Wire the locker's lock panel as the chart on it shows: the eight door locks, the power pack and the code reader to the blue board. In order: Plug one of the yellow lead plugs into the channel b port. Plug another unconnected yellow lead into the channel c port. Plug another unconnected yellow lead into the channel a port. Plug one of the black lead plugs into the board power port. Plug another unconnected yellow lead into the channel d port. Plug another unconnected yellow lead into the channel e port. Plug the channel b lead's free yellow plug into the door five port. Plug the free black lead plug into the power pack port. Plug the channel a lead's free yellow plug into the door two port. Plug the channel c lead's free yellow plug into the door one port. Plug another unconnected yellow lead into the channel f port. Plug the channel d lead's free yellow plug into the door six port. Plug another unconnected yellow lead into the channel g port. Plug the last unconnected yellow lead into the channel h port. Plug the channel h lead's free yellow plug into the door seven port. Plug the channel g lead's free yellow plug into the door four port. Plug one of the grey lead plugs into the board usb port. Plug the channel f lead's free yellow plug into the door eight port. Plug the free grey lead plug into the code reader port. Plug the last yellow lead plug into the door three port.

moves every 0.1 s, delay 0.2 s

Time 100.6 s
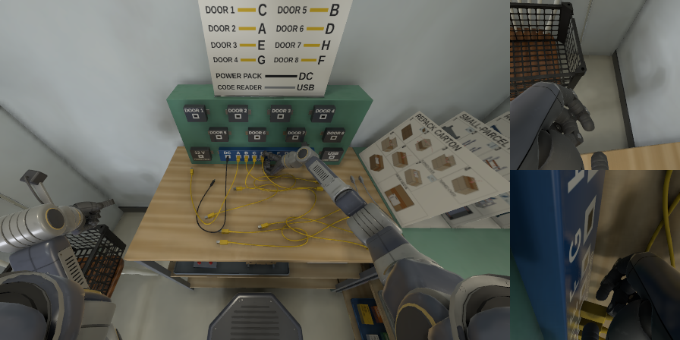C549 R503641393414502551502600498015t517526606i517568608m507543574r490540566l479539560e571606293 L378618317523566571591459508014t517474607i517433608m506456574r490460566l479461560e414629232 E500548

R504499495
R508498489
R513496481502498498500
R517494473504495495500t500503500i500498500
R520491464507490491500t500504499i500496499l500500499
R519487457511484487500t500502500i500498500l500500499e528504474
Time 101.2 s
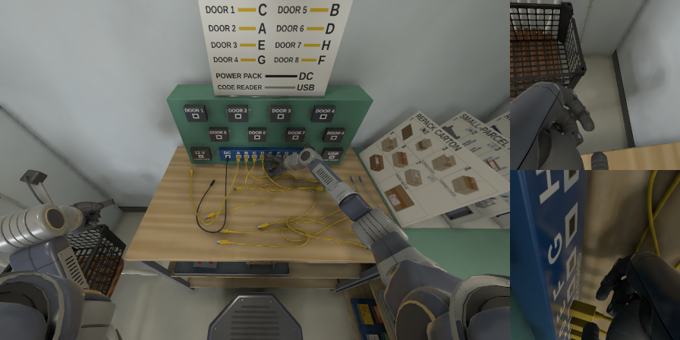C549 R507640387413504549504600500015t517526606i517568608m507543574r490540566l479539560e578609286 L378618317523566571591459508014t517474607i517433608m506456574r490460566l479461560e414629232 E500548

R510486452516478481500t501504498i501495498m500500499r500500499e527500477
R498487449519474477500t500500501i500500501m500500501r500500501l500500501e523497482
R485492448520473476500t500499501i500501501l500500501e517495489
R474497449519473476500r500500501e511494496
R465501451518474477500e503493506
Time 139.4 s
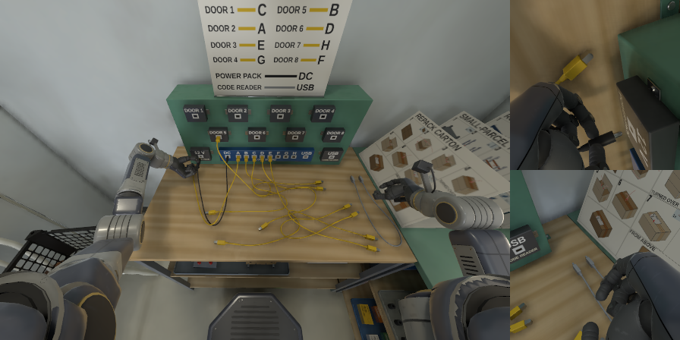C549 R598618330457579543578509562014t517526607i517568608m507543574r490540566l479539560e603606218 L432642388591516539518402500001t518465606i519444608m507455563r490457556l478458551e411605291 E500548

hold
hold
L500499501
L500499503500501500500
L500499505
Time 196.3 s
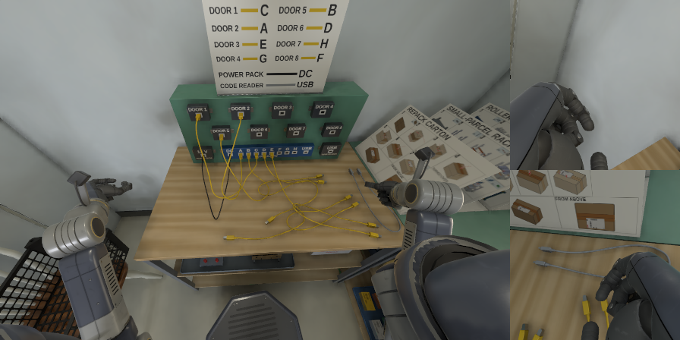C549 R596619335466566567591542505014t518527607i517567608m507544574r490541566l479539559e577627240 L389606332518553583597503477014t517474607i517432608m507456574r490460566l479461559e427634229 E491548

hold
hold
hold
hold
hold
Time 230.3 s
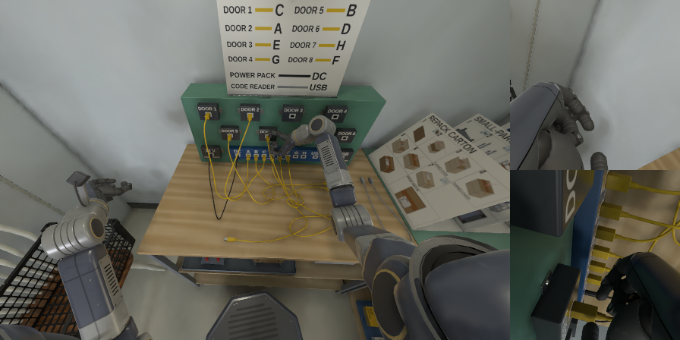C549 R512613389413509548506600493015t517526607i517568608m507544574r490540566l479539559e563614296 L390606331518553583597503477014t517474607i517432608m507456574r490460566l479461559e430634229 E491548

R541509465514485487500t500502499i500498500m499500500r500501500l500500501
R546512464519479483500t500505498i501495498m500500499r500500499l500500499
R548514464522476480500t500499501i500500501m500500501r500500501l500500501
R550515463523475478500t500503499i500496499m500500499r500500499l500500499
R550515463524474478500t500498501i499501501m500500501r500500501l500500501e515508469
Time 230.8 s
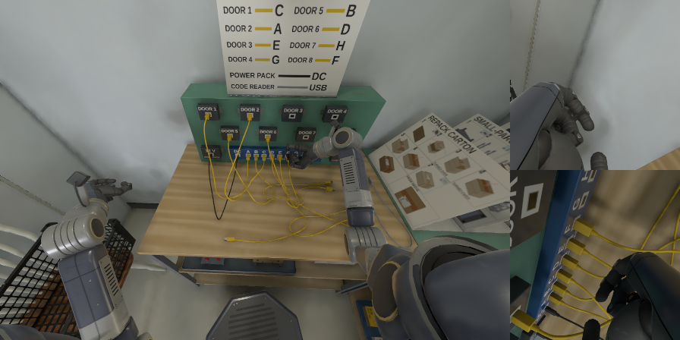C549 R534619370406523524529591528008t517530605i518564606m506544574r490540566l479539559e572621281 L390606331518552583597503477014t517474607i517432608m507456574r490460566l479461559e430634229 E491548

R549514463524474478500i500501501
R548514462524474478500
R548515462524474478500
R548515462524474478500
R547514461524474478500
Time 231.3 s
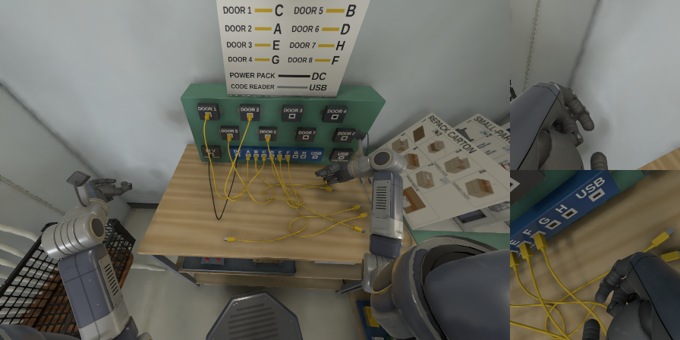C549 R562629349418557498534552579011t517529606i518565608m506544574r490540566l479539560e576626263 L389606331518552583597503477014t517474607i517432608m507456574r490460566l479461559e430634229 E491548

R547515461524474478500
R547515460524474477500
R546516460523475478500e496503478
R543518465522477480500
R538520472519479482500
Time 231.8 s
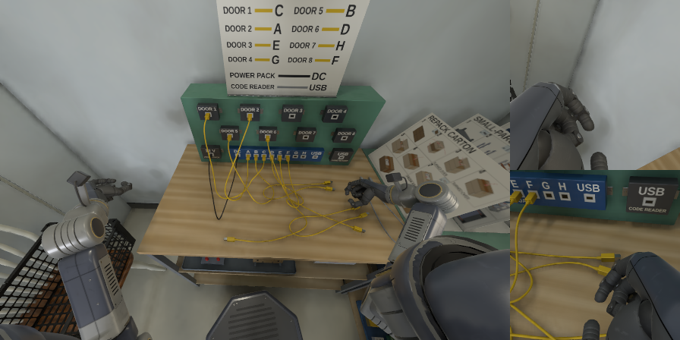C549 R586638329447585498505506600011t517529606i518565608m506544574r490540566l479539560e572630250 L389606332518553583597503477014t517474607i517432608m507456574r490460566l479461559e430634229 E491548

R529520483514484486500e499501500
R521519493510489490500
R510516501505494494500
R504511504502498497500
R500506503
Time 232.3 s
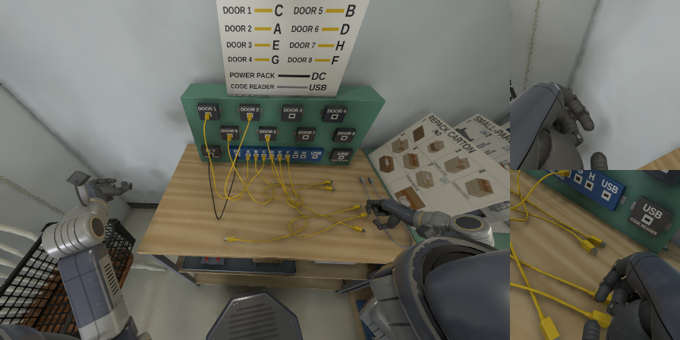C549 R604650320469595511473480594011t517529606i518565608m506544574r490540566l479539560e572630248 L389606332518553583597503477014t517474607i517432608m507456574r490460566l479461559e429634229 E491548

hold
hold
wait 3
R499499500
hold
hold
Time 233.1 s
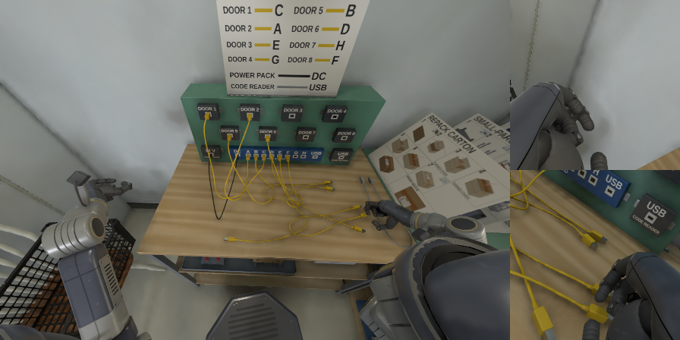C549 R604651321470595511472480594011t517529606i518565608m506544574r490540566l479539560e572630248 L389606332518553583597503477014t517474607i517432608m507456574r490460566l479461559e429634229 E491548

hold
R501502503499499501500
R501506508499499502500
R502510514498499503500
R502513517498498503500
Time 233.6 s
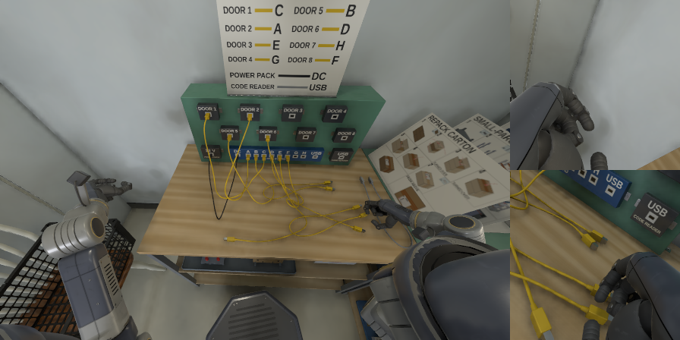C549 R604653323469594510472481594011t517529606i518565608m506544574r490540566l479539560e573629249 L389606332518552583597503477014t517474607i517432608m507456574r490460566l479461559e429634229 E491548

R502516513499498502500
R501517506499499501500
R500512502
R499507500t500504500i500496500
R499504499t500505500i500495500
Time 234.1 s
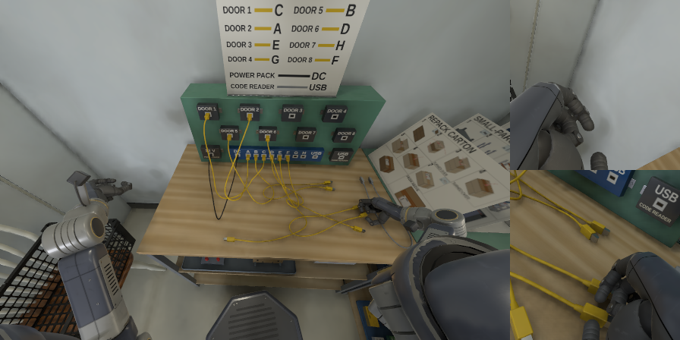C549 R605661329465593506470482594011t517529606i518565608m506544574r490540566l479539560e577627253 L389606332518553583597503477014t517474607i517432608m507456574r490460566l479461559e429634229 E491548

hold
Ri500495500
Ri500496500
R499504499t500501500i500498501
Rt501505497i501495498m500500499r500500498l500500499
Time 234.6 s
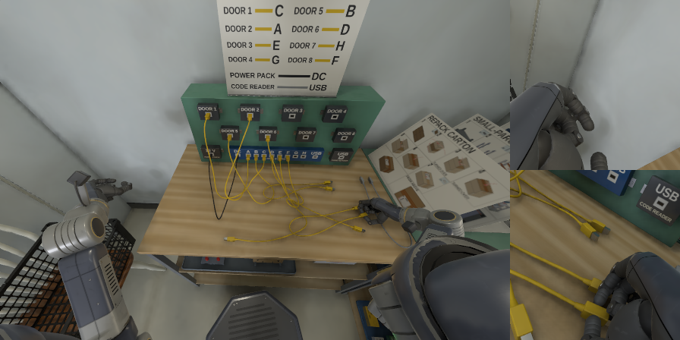C549 R605661329465593507470481594003t517533606i518559607m506544574r490540566l479539560e577627253 L389606332518552583597503477014t517474607i517432608m507456574r490460566l479461559e430634230 E491548

Rt502513492i503488493m500500497r500500497l500500497
R499504499t503519488i504483488l501500497
Rm500500497r500500497
Rt502520489i500481488m500500497r500500497l501501497
Rm500500497r500500497
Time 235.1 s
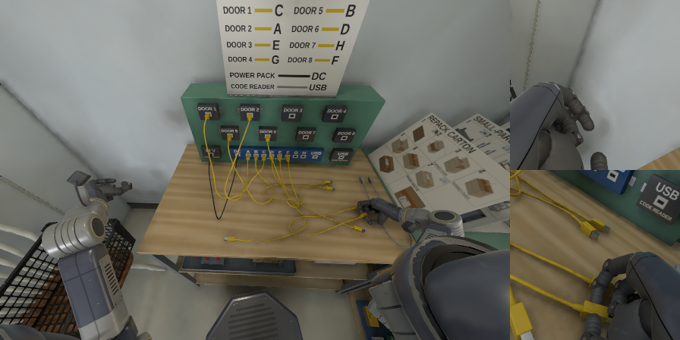C549 R605661329465593507470482594002t517535605i520558607m506544571r490540563l479539557e577627253 L389606332518553583597503477014t517474607i517432608m507456574r490460566l479461559e429634229 E491548

R500501499i504480487m500500497r500500497l500500498
R500497499t504520488m500500497r500500497l500500498
R498491500500498500500
R495483501501494500500t504519488i504481487m500500497r500501497l500501498
R488479503500487500500t502515491i503485490m500500497l500501498
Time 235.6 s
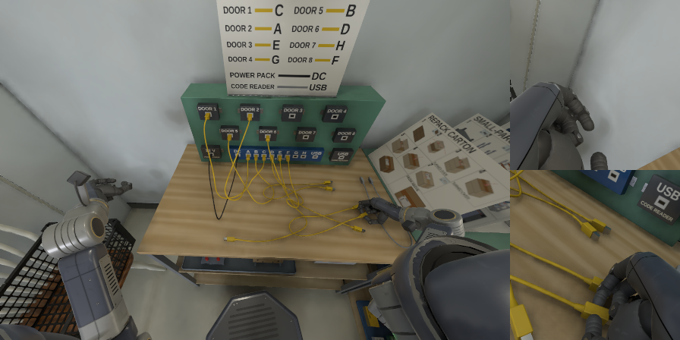C549 R604659329465594506468482593001t518534606i519558608m506544566r490540559l479540553e577627253 L389606332518553583597503477014t517474607i517432608m507456574r490460566l479461559e429634229 E491548

R480481507500478500500t501511494i502489494r500501498l500501498
R474485510500470501500t501509495i502491495m500501497r499501498
R469488512500464501500m500501498l500501499e524478528
R465492513500462500500r499502499
R463496513500461500500t501510495i501490494
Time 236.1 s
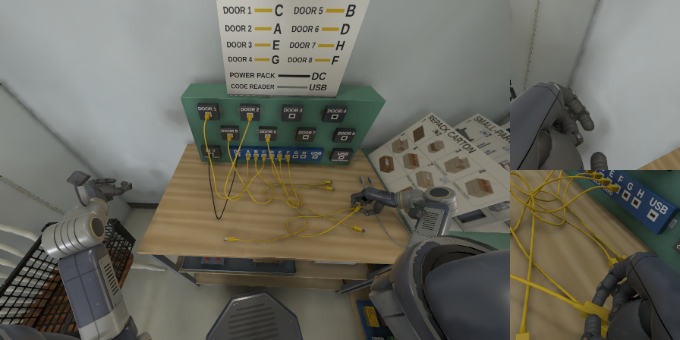C549 R593651333466593490430482569002t518534606i520558608m506545562r490541556l478541551e587620263 L389606332518552583597503477014t517474607i517432608m507456574r490460566l479461559e429634229 E491548

R461501514500461500500t502512494i501488493
R460506514500462500500t502515492i502486491
R463511513500466500500t502517490i502484489
R470514510500473500500t503519489i503482488
R479515506501481500500t503521487i505481487
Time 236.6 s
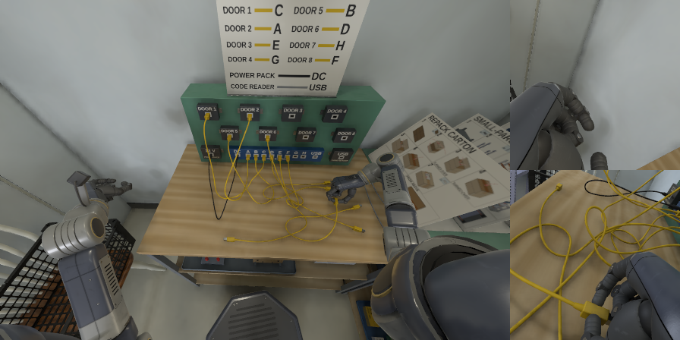C549 R573653341481593469402482506002t518534606i518558607m506545562r490543555l478542551e587608286 L389606331518553583597503478014t517474607i517432608m507456574r490460566l479461559e430634229 E491548

R489516502501490500500
R496514500500496500500
R499510499t502518489i504484489
R500505499t501510495i502491495
Rt500501500i500499500
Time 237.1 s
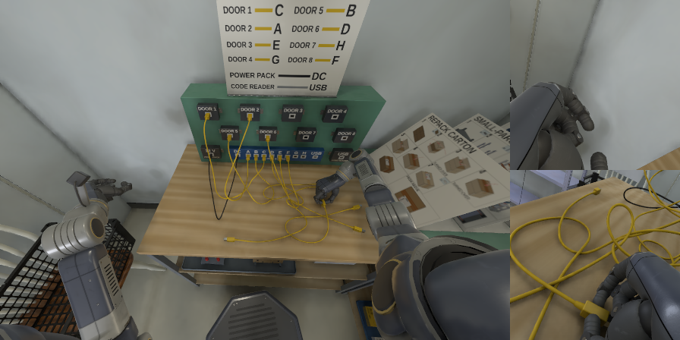C549 R568661342488593466403482486002t519534606i518558608m506545562r490543555l478542551e582604296 L389606331518553583597503477014t517474607i517432608m507456574r490460566l479461559e430634229 E491548

R500501499t500498500i500501500
Rt500497501i500503500
Rt500496500i500504500
Rt500493501i499508500m500499502r500499502l500499501
Rt499495500m500499507r500499504l500498504
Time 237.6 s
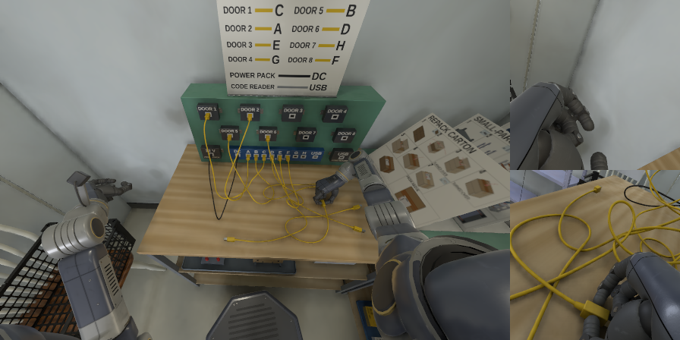C549 R568662343488593466403482487006t519531607i518561608m506545562r490543555l478542551e582604296 L389606331518553583597503477014t517474607i517432608m507456574r490460566l479461559e430634229 E491548

Rm500498507r500498507l501497504
Rm500499507l501499505
R499498499m500500506
R499494499500501500500r500500502l500500503
R500489499500503500500r500500502
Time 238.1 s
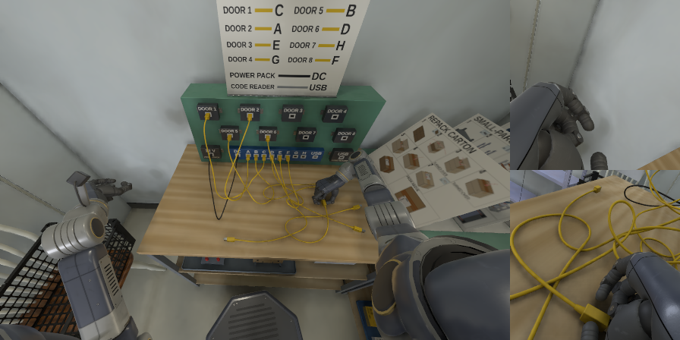C549 R567661343488593466402482487014t518526607i517567608m506543572r490540563l478540557e582604295 L389606331518553583597503477014t517474607i517432608m507456574r490460566l479461559e430634229 E491548

R500484499500509499500r500500502l500500502
R500480498500517498500r500500502
R501480498499527498500l501500501e510520467
R501483498498536498500e505525460
R500487498497541497500e495529457
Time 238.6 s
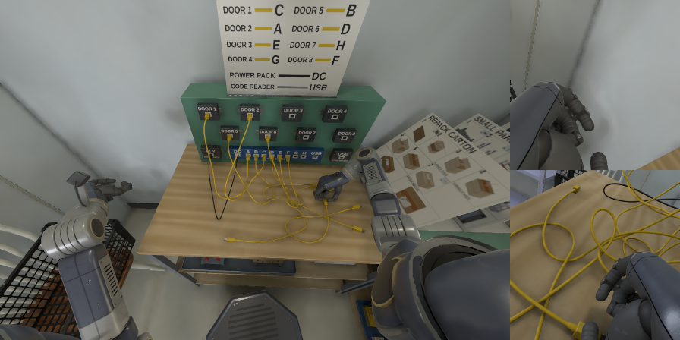C549 R568652343480594471403486520014t518526607i517567608m506543574r490540566l479539559e586610285 L389606331518553583597503477014t517474607i517432608m507456574r490460566l479461559e430634229 E491548

R500490498496544497500
R500494498496545498500
R499496498496544499500
R499497498496544499500
R499498497496544500500
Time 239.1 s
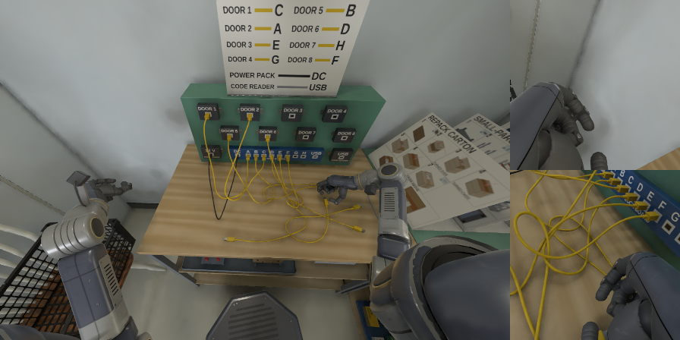C549 R567648343466593488450493586014t518526607i517567608m506543574r490540566l479539559e576626263 L389606332518553583597503477014t517474607i517432608m507456574r490460566l479461559e429634229 E491548

R499498497496544501500
R499499497495544501500
R499501498495544502500
R498502498496544503500
R498502497497544503500
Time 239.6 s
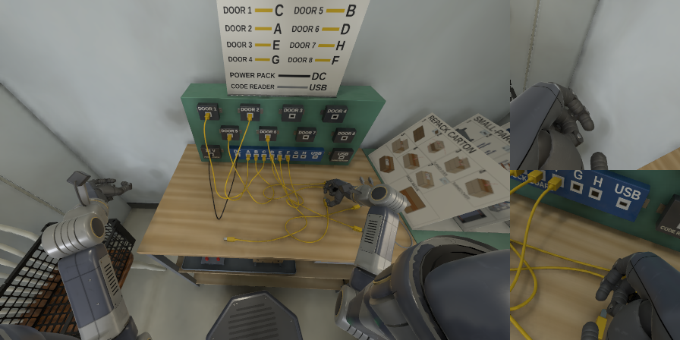C549 R567648343463592512533501594014t518526607i517567608m506543574r490540566l479539559e553635249 L390606332518553583597503478014t517474607i517432608m507456574r490460566l479461559e430634229 E491548

R497502498497544503500
R497503498498544504500
R497504498499543504500
R497505499499540504500
R498504500499535504500
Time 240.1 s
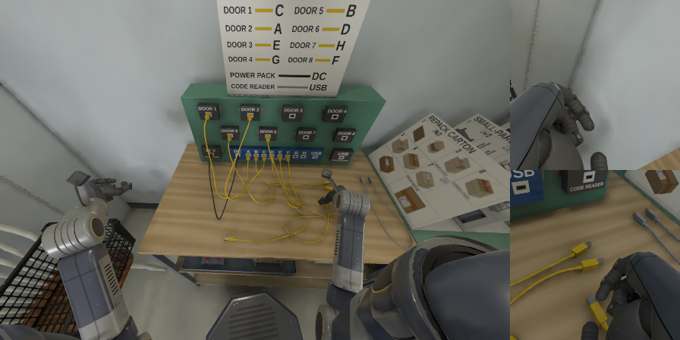C549 R567649343474590534589509546014t518526607i517567608m506543574r490540566l479539559e544635243 L390606332518552583597503477014t517474607i517432608m507456574r490460566l479461559e430634229 E491548

R499503499499526502500
R499502499500516501500
R500501499500508501500
hold
hold
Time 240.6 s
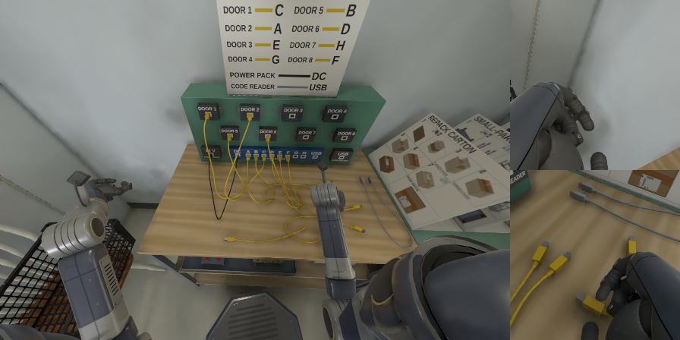C549 R567651343487590542599512504014t518526607i517567608m506543574r490540566l479539559e550635248 L390606332518553583597503477014t517474607i517432608m507456574r490460566l479461559e430634229 E491548

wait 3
R500500499
hold
hold
R503503499501502498500t500501500i500499500
R506507499502505495500t500504499i501496499m500500499r500500499
R508512499502507493500t500501500i500499500m500500501r500500501
R510515499503508492500t500505498i500496498m500500499r500500499l500500499
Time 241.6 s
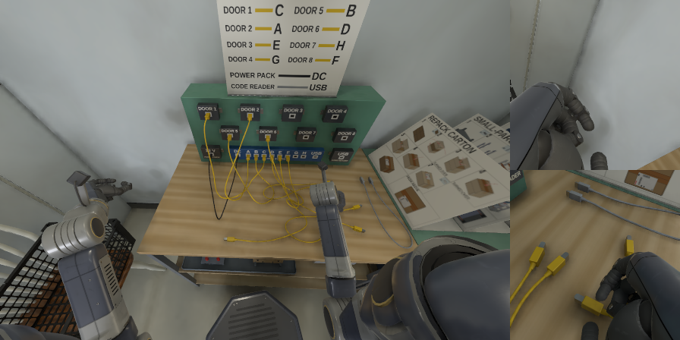C549 R568652343490590543599510502013t518527607i517567608m506543574r490540566l479539559e549635247 L390606332518553583597503477014t517474607i517432608m507456574r490460566l479461559e430634229 E491548

R508516499502506494500t499500500i500501500m500500501r500500501l500500501
R504516499501503497500t500499500
R502512499t500498501l500500501
R501507499t500503501i500497501
R500503499t500504500
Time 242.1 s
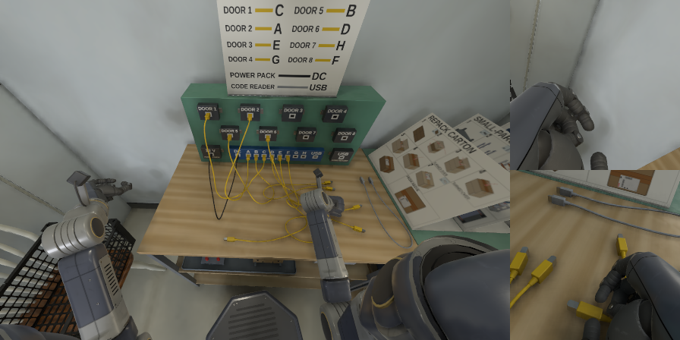C549 R572661343503589546600500493011t517529606i518566607m506543574r490540566l479539560e547635245 L390606332518553583597503477014t517474607i517432608m507456574r490460566l479461559e430634229 E491548

R500502499t500505500i500495501
Ri500495500
Ri501495500
Rt500501500i501494500
Rt500501498i501495498r500500499
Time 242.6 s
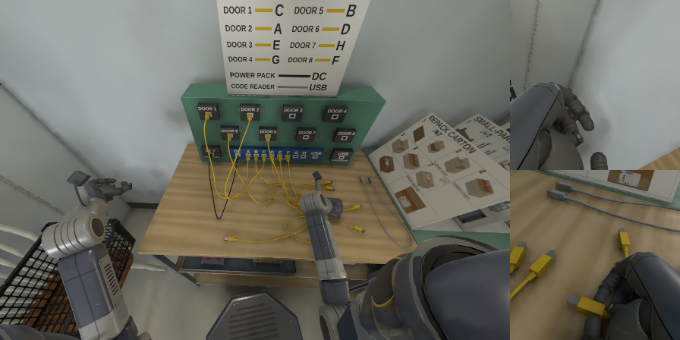C549 R572662343503589546600500493003t517534607i518560608m507543574r490540566l478539560e547635244 L390606332518552583597503477014t517474607i517432608m507456574r490460566l479461559e430634229 E491548

Rt501511493i502487492m500500497r500500497l501500498
Rt503520488i504481486l501500497
Rt503522487i505480485m500500497r500500497
R501498499i505479485m500500497r500500497l501500497
R501495499m500500497r500500497
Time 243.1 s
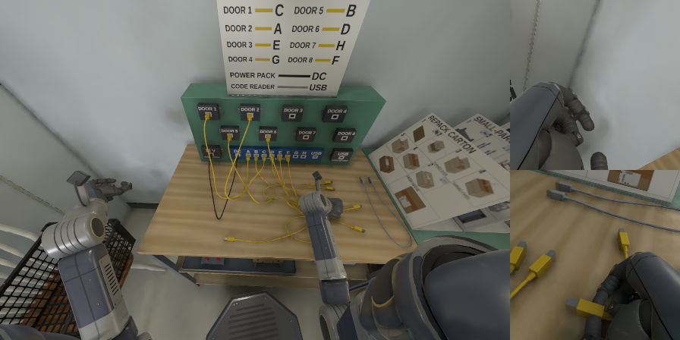C549 R572662343503589546600500493002t518534606i518557608m507543572r490540564l479539558e547635244 L390606332518553583597503477014t517474607i517432608m507456574r490460566l479461559e430634229 E491548

R500491499m500500497r500500497l501500498
R498485501500500502500t503522486m500500497r500500497l500500498
R497480504501500505500e515499513
R495479509501501511500m500500497r500501497l500500498e522498521
R492480513501501518500
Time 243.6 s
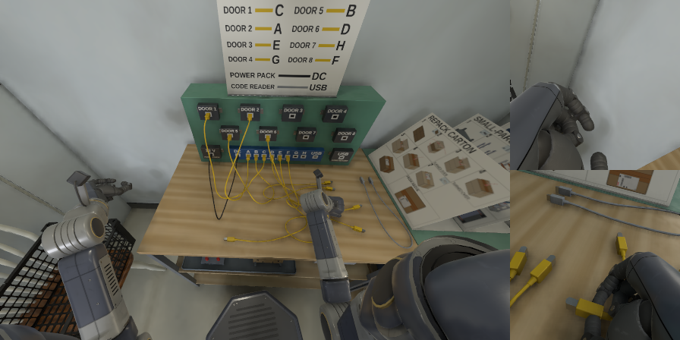C549 R571656344500588547600504493001t518534606i518557609m507544567r490540559l479539554e550635247 L390606332518552583597503477014t517474607i517432608m507456574r490460566l479461559e430634229 E491548

R486484519501499525500m500500497l500501498
R484488522501499531500
R482490524502500533500m500501498r500501499l500501499
R481491525502500534500
R480491525502500534500
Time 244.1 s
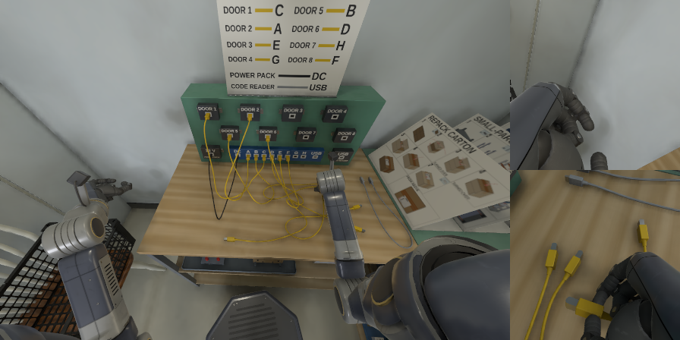C549 R563648353464580549589545493001t518534606i518557609m507544563r490541557l478540552e562632262 L390606332518553583597503477014t517474607i517432608m507456574r490460566l479461559e430634229 E491548

R480492525502500534500m500501500r499501499l500501499
R480493525502500534500e509492516
R480494525502500534500
R482495525502501532500
R483498525502500528500
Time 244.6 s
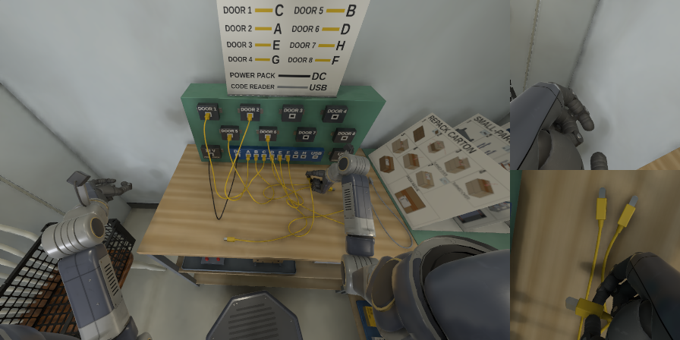C549 R549642369422536551539592495002t518534606i518557609m507545563r490542556l478542551e566627272 L390606331518552583597503477014t517474607i517432608m507456574r490460566l479461559e430634229 E491548

R488500524501500521500
R492503521501501515500
R496505514501501508500
R499505508
R500502504
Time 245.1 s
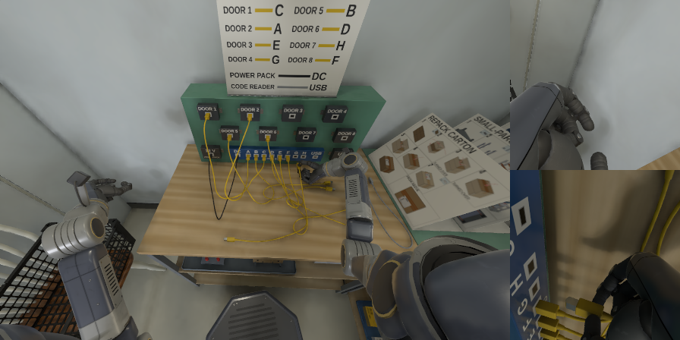C549 R542641381414506551505600497002t518534606i518557609m507545563r490542556l478542551e566624280 L390607331518553583597503477014t517474607i517432608m507456574r490460566l479461559e430634229 E491548

hold
hold
hold
R500500502501500501500
R500500506502500501500
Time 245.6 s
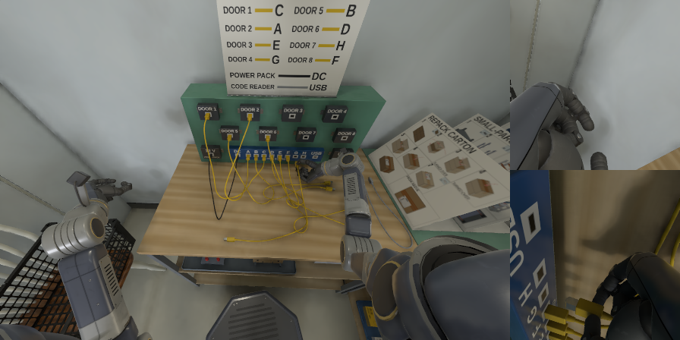C549 R542642383414505552504600497002t518534606i518557609m507545563r490542556l478542551e566624281 L390606331518552583597503477014t517474607i517432608m507456574r490460566l479461559e430634229 E491548

R500500511
R500500513501499500500
R500499513
R500499510501500500500
R501499507
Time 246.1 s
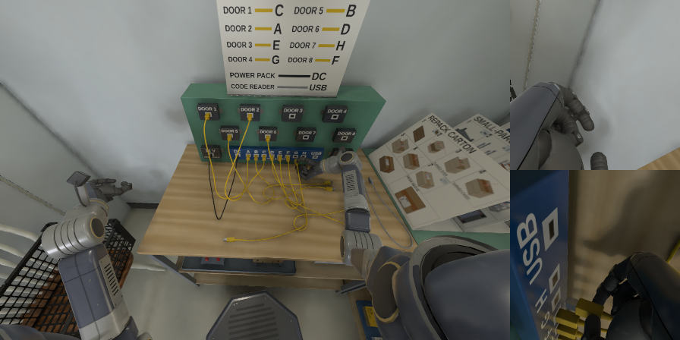C549 R542642388414503551503600500002t518534606i518557609m507545563r490542556l478542551e567620286 L390606331518553583597503477014t517474607i517432608m507456574r490460566l479461559e430634229 E491548

R501499505
hold
hold
hold
hold
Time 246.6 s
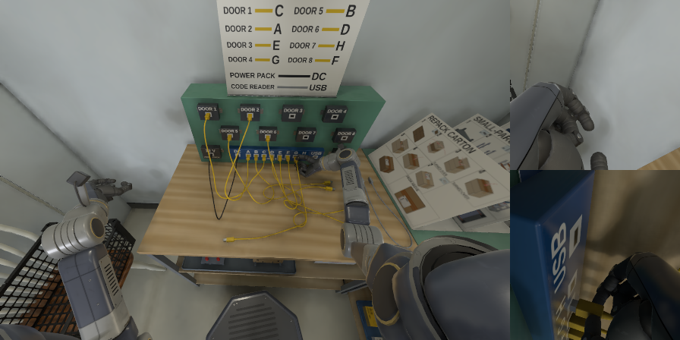C549 R542642391414503551503600500002t517534606i518557609m507545563r490542556l478542551e567619288 L390606332518552583597503477014t517474607i517432608m507456574r490460566l479461559e430634229 E491548

R501497503
R501496505
R501496506
R501496508
R502496509
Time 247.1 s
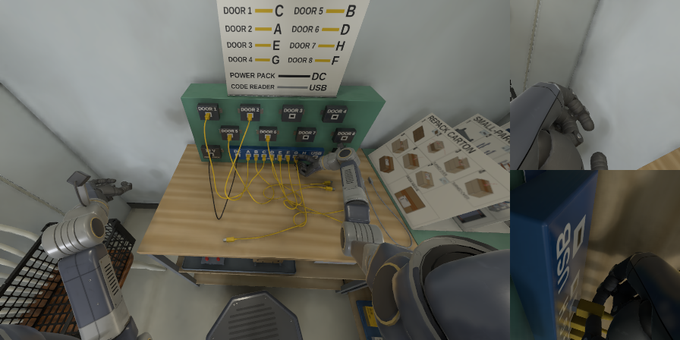C549 R542642392414503551503600500002t517534606i518558609m507545563r490542556l478542551e567618290 L390606332518552583597503477014t517474607i517432608m507456574r490460566l479461559e430634229 E491548

R502496509
R502496509
R502495508
R501496505
R501497505
